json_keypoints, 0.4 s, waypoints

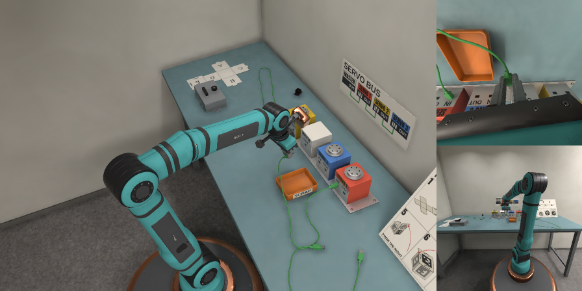R 531 103 895, 26 2 -97, -12 99 -1, 14. Base. Camera -64 -803 2000, 24 68 -69, 89 -43 -12
{"arm": {"points": [500.2, 100.2, 1011.0, 532.9, 86.1, 895.1, 528.9, 119.7, 894.9]}, "base": [0.0, 0.0, 0.000]}

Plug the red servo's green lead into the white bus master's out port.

{"arm": {"points": [562.7, 152.7, 979.5, 592.9, 139.3, 863.7, 594.6, 159.2, 863.6]}}
